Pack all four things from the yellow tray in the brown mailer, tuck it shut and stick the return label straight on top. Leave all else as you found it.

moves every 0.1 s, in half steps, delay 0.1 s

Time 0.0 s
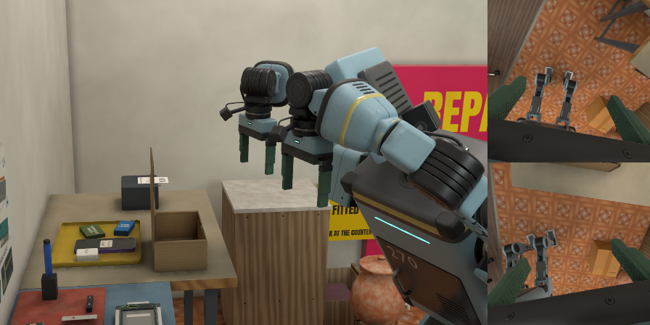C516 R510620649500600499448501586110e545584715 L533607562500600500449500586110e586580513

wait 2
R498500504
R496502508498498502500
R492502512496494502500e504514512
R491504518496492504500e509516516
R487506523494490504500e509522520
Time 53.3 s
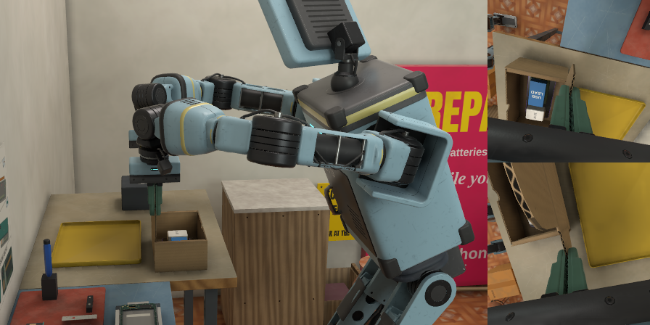C516 R442635664504597478402500483002e482588741 L452633603499600507402500482002e516578556

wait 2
R506500502500520500500 L506500502500478500500
R512498502500542500500 L512500502500456500500
R514498499500554500500e507482518 L516500503500448500500
R514498499500556500500 L514500505500444500500
R514498497500556498500 L514500507500444500500
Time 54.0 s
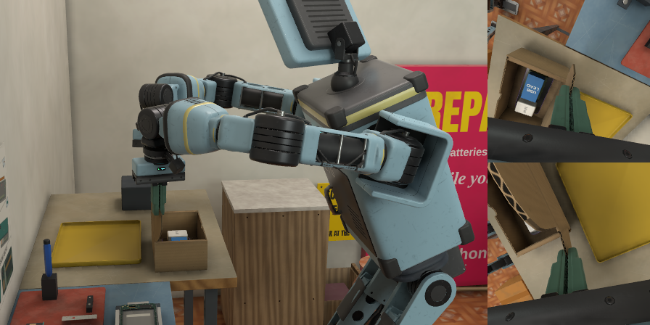C516 R444635664498597477400500508002e483586744 L454633604497600506409499458002e518577554

R514498497500556498500 L512500508500444500500
R514498495500558500500 L512500510500444500500e504482502
R514500493500558500500 L510500512500442500500
R512498492500558498500 L508500512500442498500
R512500492500558498500 L506502512500442498500
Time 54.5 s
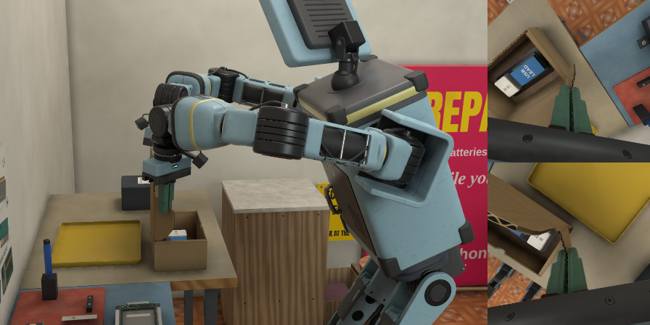C516 R448634662486597481418500558002e484583745 L457633607493600504443500418002e519573554

R510498490500556498500 L506500512500442500500
R510498488500556500500e497480474 L506500512500442500500
R508500488500558500500 L503500514498442500500e495482520
R506500488500558498500 L500500512498444500500
R504498490500552498500 L498500512500448500500
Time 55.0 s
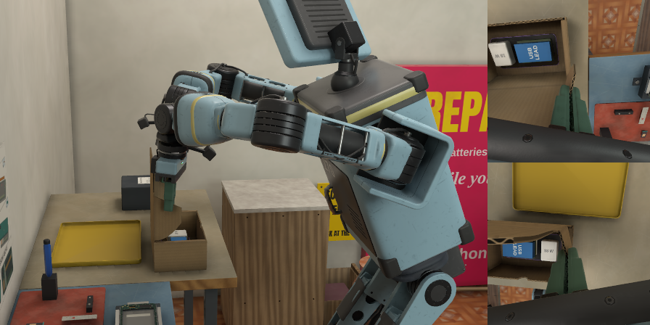C516 R451635659479597490458500591002e483579739 L459633611493600501493500400002e518570557

R504500492500546502500 L500502508498454504500
R512506500497528518500 L512508506497472520500
R524514507495512536500 L526514503493490536500
R532520511494504544500e507490522 L534520501492498544500
R530524511494502548500 L534524501490498548500e525470483
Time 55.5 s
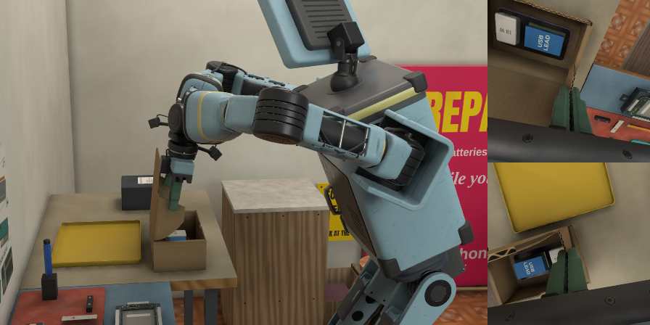C516 R454636657464593495488501599002e483577737 L461635614479598496524501403002e520566557

R526528511494502548500 L530528499490498546500
R522528511494502546500 L528528499492500546500
R520532509498500544500 L526532499492502540500
R514526509499498538518 L520526499491504536500
R508516508499500524500 L514516499495502522500e488512508
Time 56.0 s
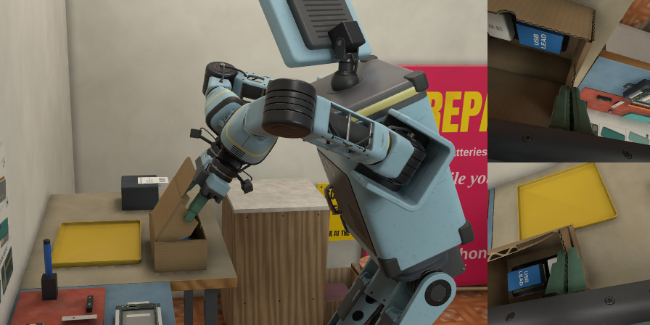C516 R462643658428568487485503599002e483580736 L468642615439578488522502402002e522563556

Le496500506
hold
R504498500 L500500500
R524484503498500498500
R544468500490502496500
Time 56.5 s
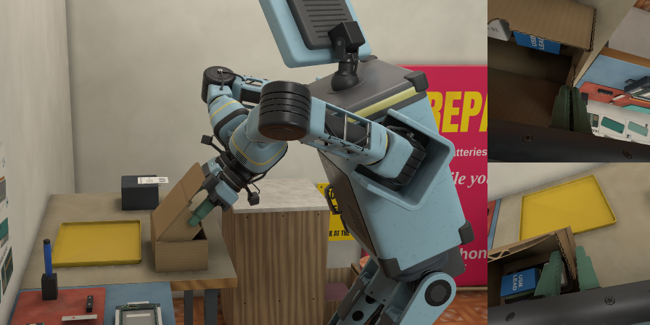C516 R463645659421560486485503599020e482582734 L470644615432572487521502402002e521564557

R543470486468504491500e503500518
R533480473449506484500e503520532
R523488467441506478500e504536544
R519490465441506474500e506542544
R519492465443506470500e508548542
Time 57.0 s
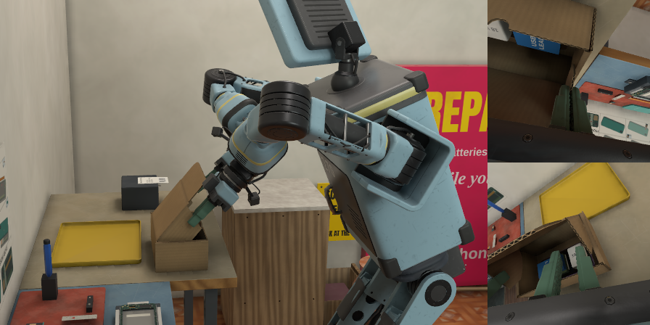C516 R473638654427561469491537593020e483585741 L470644615432572487521502402002e521564557

R519488463445506468500e509548536
R521490465447506466500e509548536
R521488467447506464514e511546534
R523486469448506460500e513548534
R525482471452504458500e517570529
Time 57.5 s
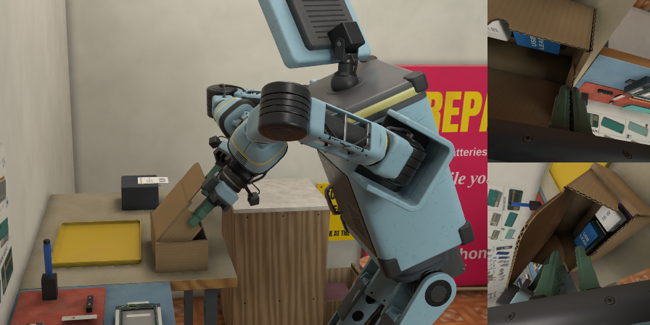C516 R478635645444559442516577562026e485598751 L470644615432572487521502402002e521564557

R525480475454502456500e523592527
R525478481456502452500e529598523
R526474487460502450500e533592517
R526468493464500449500e535580513
R524456505468500455500e527544519
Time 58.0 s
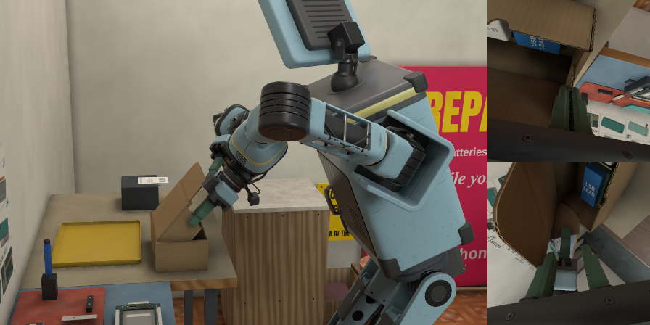C516 R485628639466550420555579526034e491620757 L470644615432572487521502402002e521564557

R517442517474500461500
R491438538485498477500
R462446552
R450476544
R455506526
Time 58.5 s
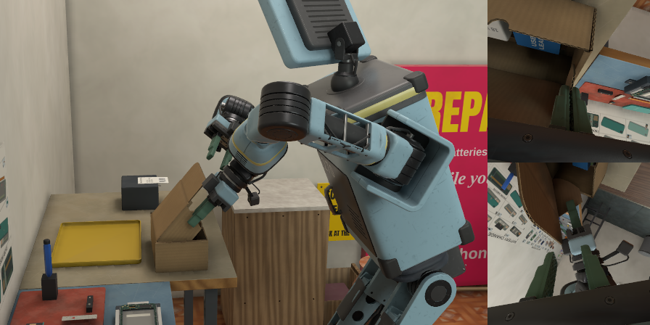C516 R484614646480542411575564513034e497620767 L470644615432572487521502402002e521564557

R472512511
hold
hold
hold
hold
hold
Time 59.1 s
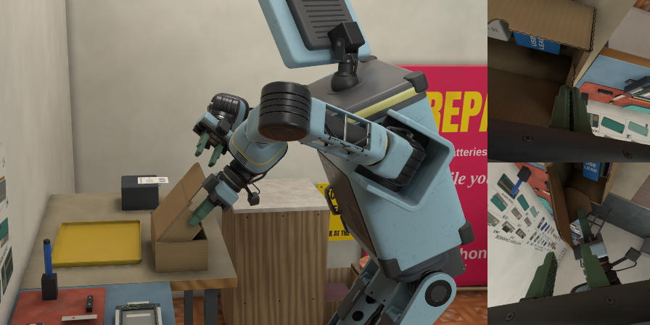C516 R478615650480542411575565514034e499619770 L470644615432572487521502402002e521564557

hold
R502500500
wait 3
R488514496
R476528493
R472532491498500500500
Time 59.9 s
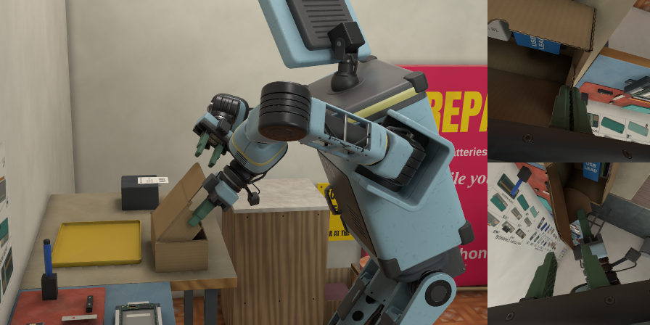C516 R477616650480542411575565514034e499620770 L470644615432572487521502402002e521564557

R478526493498498502466 L500500500502502500518
R488516496
hold
hold
hold
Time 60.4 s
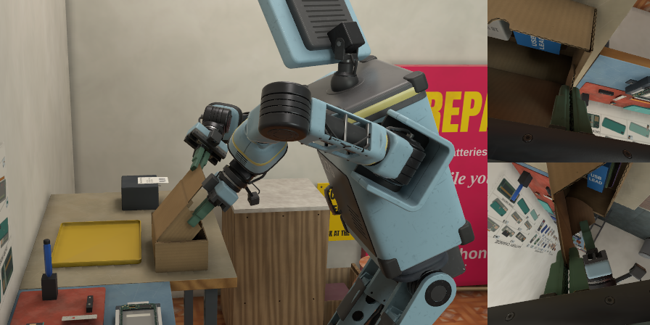C516 R473622648480541411574565514003e500623769 L470644615432572488520502402002e521564557

hold
L504496500
L522478499502500500500
R502500500500500502500 L538456495506502496500
R506506502497500520500 L535440477515508485500e573466433
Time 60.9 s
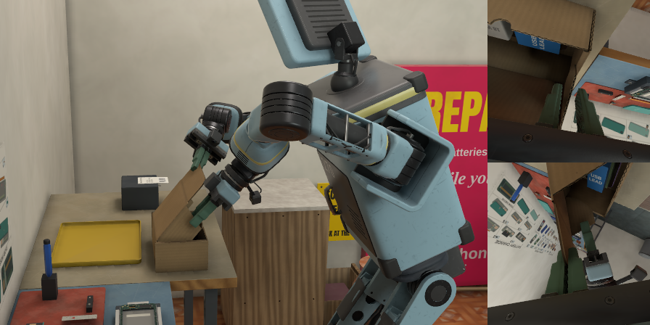C516 R473622648480541411575565514002e500623769 L472642615432572488520503402020e522563556

R512516502494500540500 L521430463527514477480e602486398
R518526501490500558500 L485430467535516473500e590510408
R518534501487500573500 L447436480537518471500e548532442
R512538502485498581500 L422454507537518469500e493548478
R506538502485498585500 L413474529537518469500
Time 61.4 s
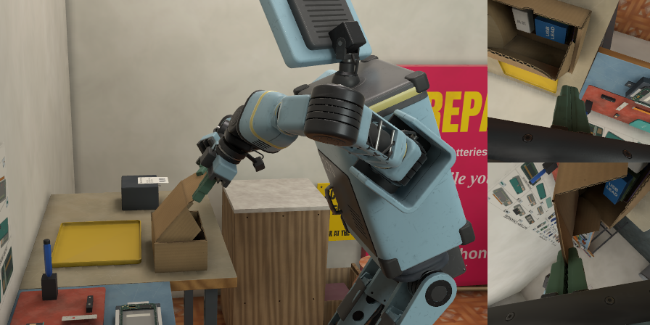C516 R476626648466523409542591507002e508633773 L472624608449584515511524404000e542562536

R502540500485500585500 L414498549535518469500
R498540498485500583500 L418512561535518469500
R494538498487500577500 L435532571535518467500
R490534498489500566500 L449548574535518467500
R490526498492500552500 L473564575533518467500
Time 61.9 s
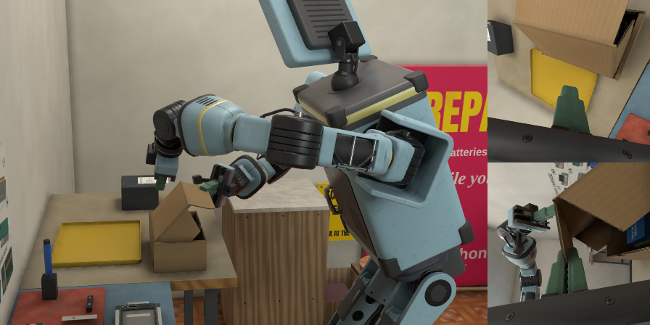C516 R476636649465481408467594493002e528655769 L451624622482584551507553415000e523577547

R490518498494502540500 L497570570531516469500
R494510498497502524500 L516562551525512475500
R498504500500502508524 L525548531517508483500
L519528515508504492500
hold
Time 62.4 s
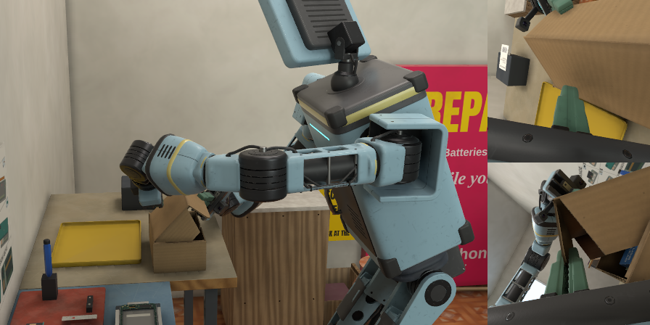C516 R475641648473466410439579488011e532663762 L450640638511569571513570430000e512597560

L502500500
R500502500502500496500 L500500498500500500500
R496510498507500470500 L500500498
R492518494512500438500
R494516492513504417500 L502502500
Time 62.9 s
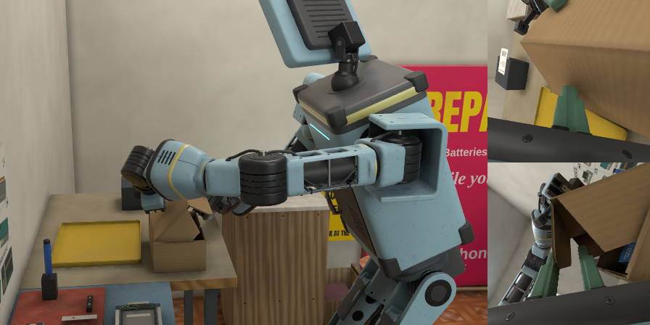C516 R474641648470471409447585490027e531661764 L451641638512569572513571430000e512598560

R498516488515508411500
R497512484516512409500e440456504 L502504502
R497508482518514409500e429458487
R497504482519514419500e429464471
R497502482519512433474e436472460
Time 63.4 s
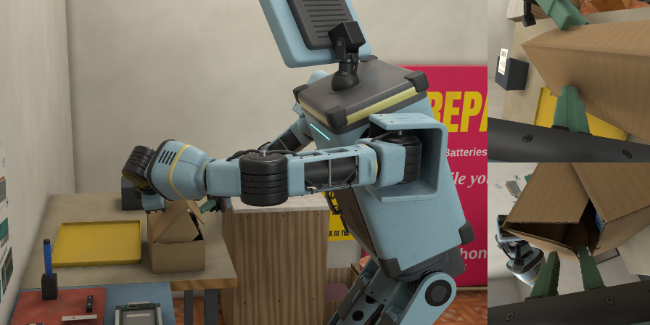C516 R474644645457515411526597504027e518650767 L452641638512569572513571430000e512598559

R489490482516510453500e444478458
R481480485511510474500e454480462
R486484491506506488500e473488475
hold
hold
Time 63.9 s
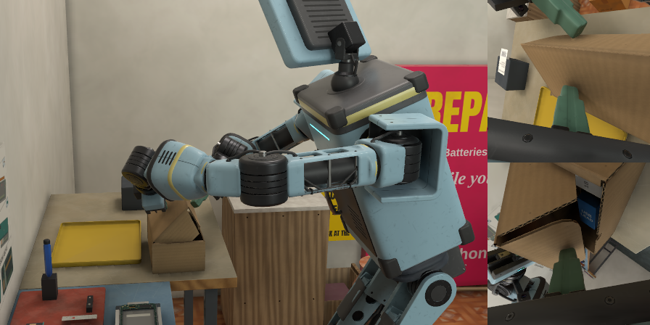C516 R472642641461542418561579511000e505644759 L452641638512569572513571430000e512598559

hold
R488502498
R484506497
R482506497
R484508497 L502504502
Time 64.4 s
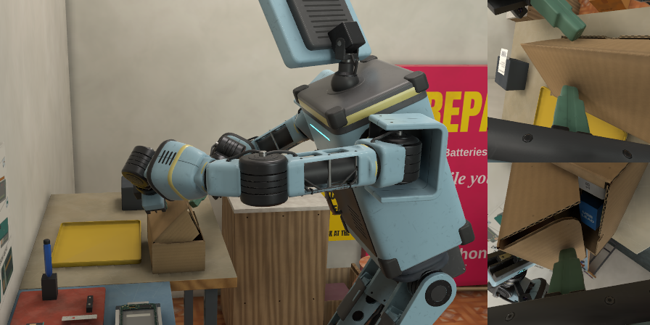C516 R471642641461542418561578511000e505644758 L452641638512569572513571430000e512598559

R490512496 L504506502
R500516498 L508508502
R504518500 L508510502
R504520500 L508510502
R504520500 L508512504
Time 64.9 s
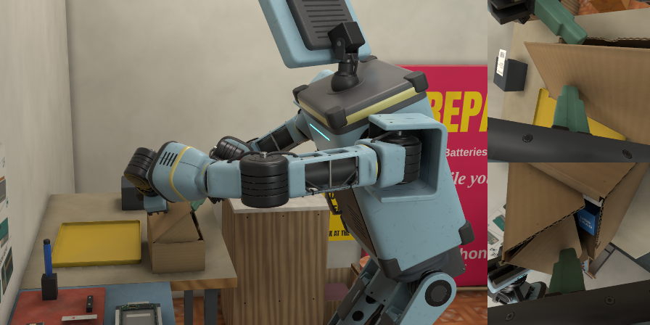C516 R471646641461542418561578511000e506646758 L453643638512569572513571430000e512599558

R502520500 L508510502
R502518500 L506510502
R504518500 L506510502
R518508503 L506510502
R532498507e512506508
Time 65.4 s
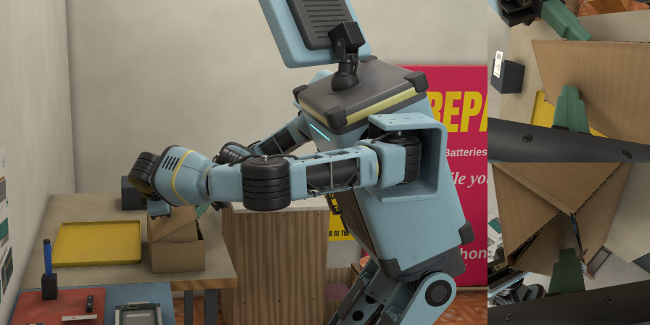C516 R473651641461542418561578511000e509648759 L455645639512569572513571430000e513600557

R524494505e506500506
L502504502
hold
hold
R506470508511496516500 L504516502
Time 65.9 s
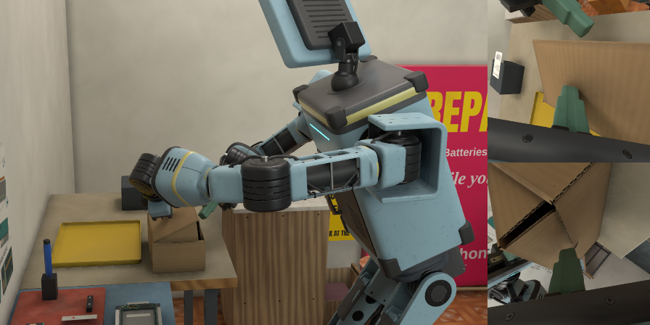C516 R477651642460542418561579511000e511649761 L455646639512568572513571431000e513600557

R509438520523490533500 L508526502
R489420528534486549500 L506532502
R465418533542484556530e442408512 L504532502
R456420540546482558500e451396522 L502530502
R452430550548480556500e469400531 L502528502
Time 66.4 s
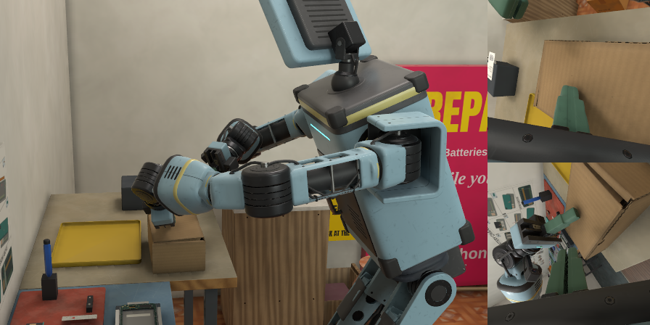C516 R474633649451546426524589540009e501635763 L457651639512568572513571431000e514603557

R452442564550478554500 L502520502
R455452576552478552500 L502514500
R457460584554478550500 L502490498
R461472588556476548500 L500466492
R468480591558476546500 L497450464e509466482
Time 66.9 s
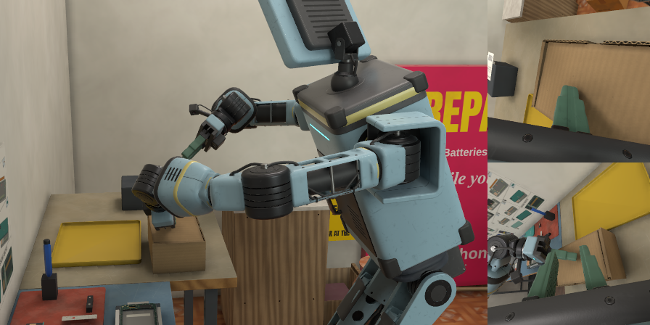C516 R462619668440552439472558577030e501612775 L457651639512568572513571430000e514604556

R474486595558476544500 L495446434500498500500
R478494597560474542500 L495454420
R480502597564474540500 L495462422500498498500
R482510599566474537500 L496468436498498498500
R486518599565474535500 L496476456
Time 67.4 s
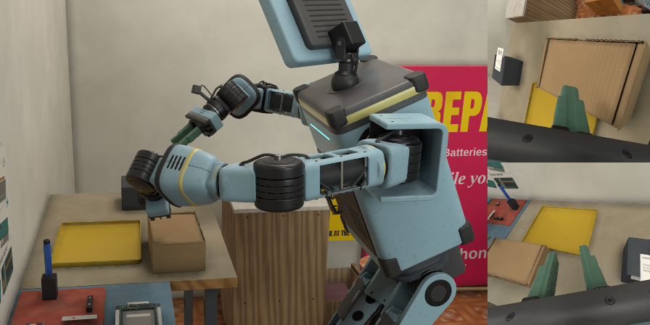C516 R455617694431556454441492580030e516601791 L456638621511569572515570431000e519597548

R488530595565472531500 L499488476
R491544588567472529500
R495558580567472527500
R497568574569474523500
R497576568571474521500
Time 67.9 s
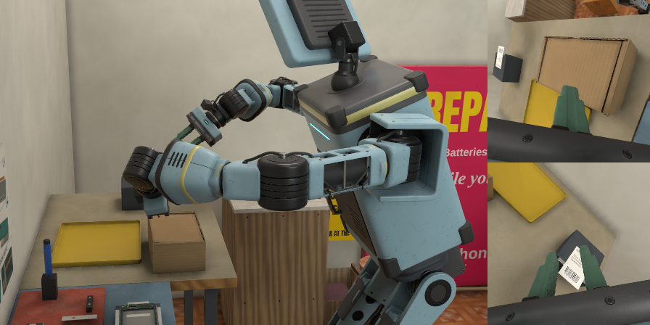C516 R452629719424558471436434539030e534598800 L456636617511569572515570430000e521595546

R494580562567474519500
R486572547553478514500
R481554529536486509500
R486530513520494503500
hold
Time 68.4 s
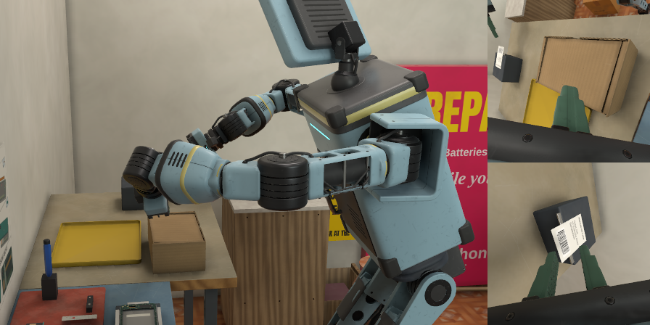C516 R449647731420557484444418490030e539600801 L456636617511569571515570430000e521595546

R500502500 L500500500
hold
R498504500
R484516497
R470530493
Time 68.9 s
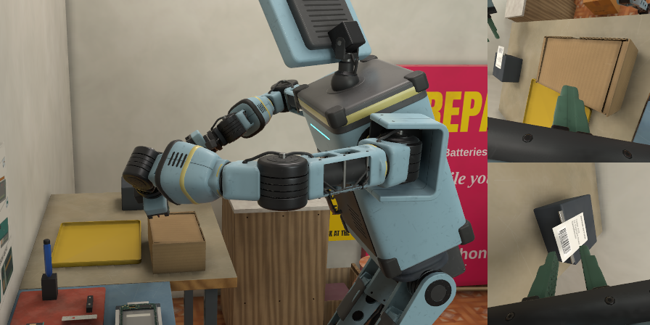C516 R448648731420558485444418489030e538600801 L456636617511569571515570430000e520595546

R464534491
R468526493e469512487
R482514497
R494502498
hold
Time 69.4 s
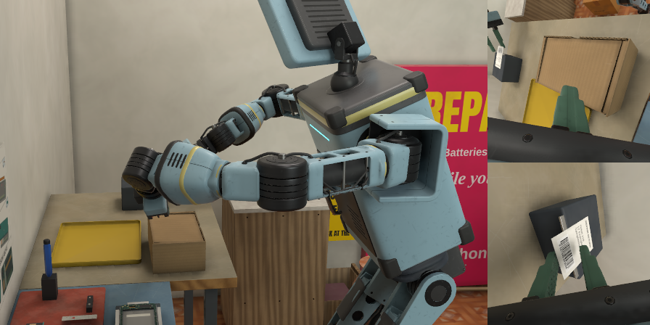C516 R441655730420558485443418489030e530604798 L456636617511569571515570430000e520596546

R500500500498500500470
hold
hold
hold
hold
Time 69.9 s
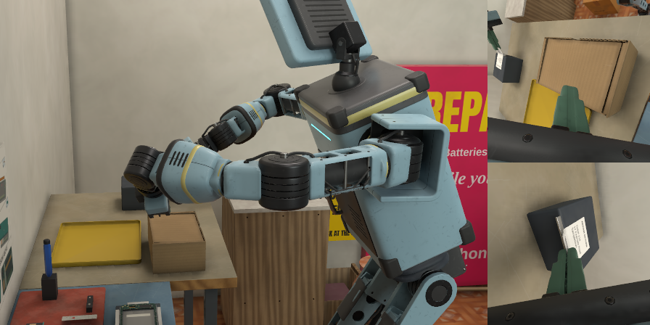C516 R441653730419556484445417489000e531603799 L456636617511569572514570430000e520596546

hold
hold
R496490500
R496466500
R496444500
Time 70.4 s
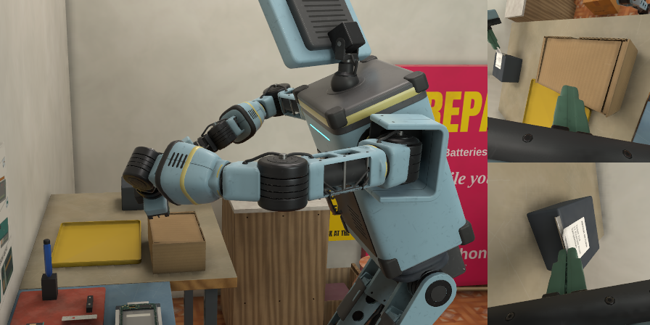C516 R441651730419557484444418490000e531603799 L456636617511569571515570430000e520596546

R502438498
R505428484
R509422466
R514424441
R519434419e437494470
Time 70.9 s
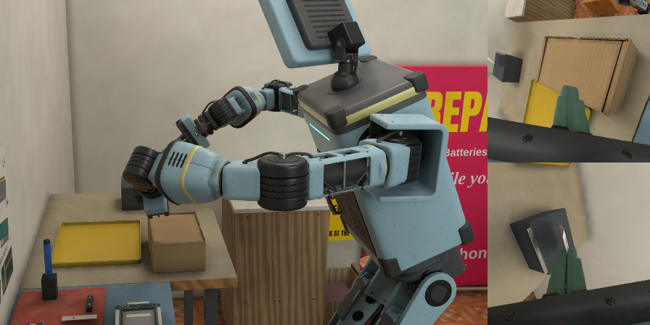C516 R442632725420557484444418490000e530600798 L456636617511569571515570430000e520596546

R522448405
R524460399
R526472397
R526478395e407496418
R526486391e408492404
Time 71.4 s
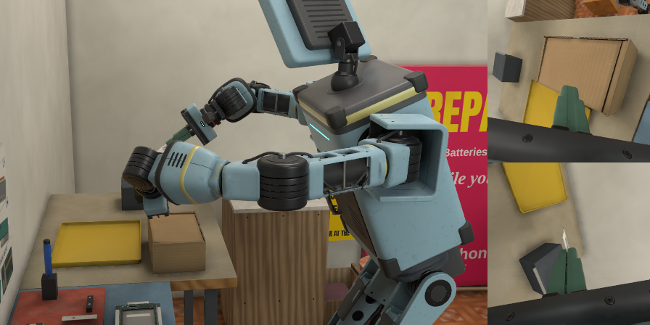C516 R449620698420557484444418490000e509600785 L456636617511569571515570430000e520596546

R526492391502498500500
R526498391
R526502391
R526510393
R526516393e459502385
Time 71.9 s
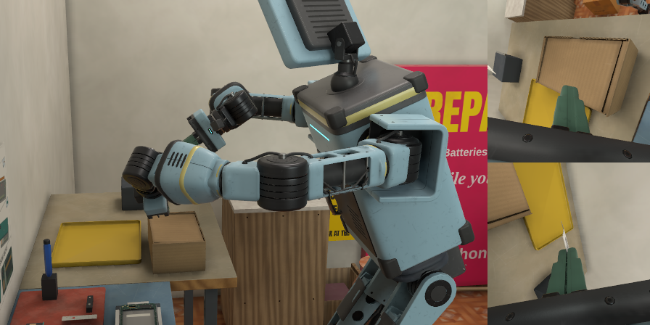C516 R456619668420558484443418489000e487599756 L456636617511569571515570430000e520596546

R526524395e471506385
R524532399500498502500e482514391
R522550405e490526400
R519562417e499534416
R514562443e504534444
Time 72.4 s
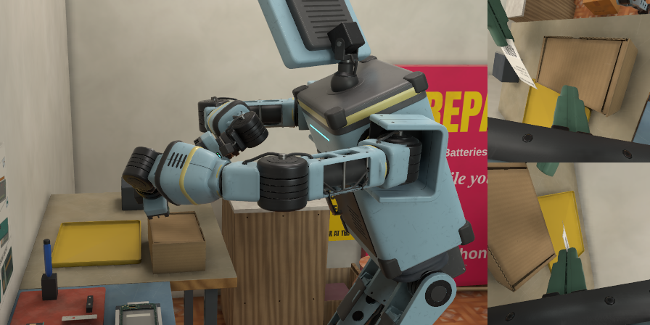C516 R463629641420557484444418488000e480603725 L456636617511569571515570430000e520596546

R509556468e505530470
R504534488
R502510496
hold
hold
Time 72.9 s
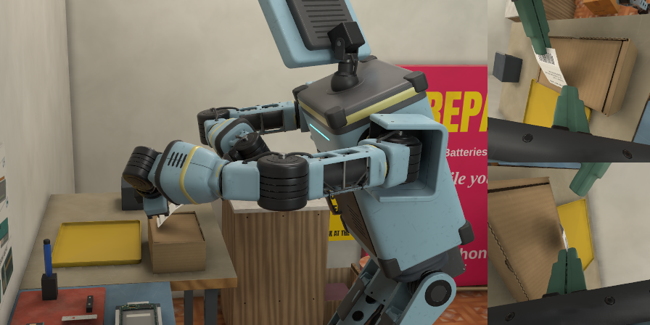C516 R465638634420557483444418488000e481609716 L456636617511569571515570430000e520596546

R504514502
R508526502
R508528502
R508524502
R510524502
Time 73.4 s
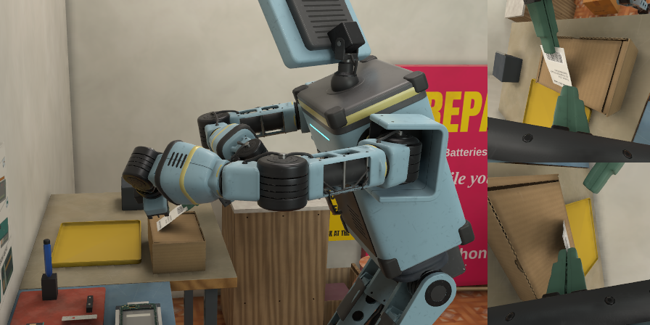C516 R466643635420557483444418488000e481611716 L456636617511569571515570430000e520596546

R510526504500500498500
R510524502
R508524502
R508524502
R506520502500500500514
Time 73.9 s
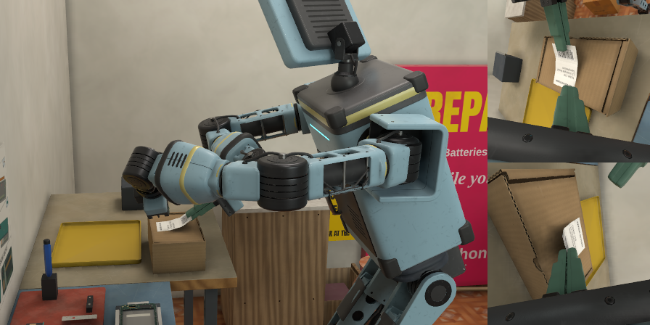C516 R469650635420558483443418488000e482615716 L456636617511569571515570430000e520596546

hold
R502498500
R502492500
R500494500
R500496500
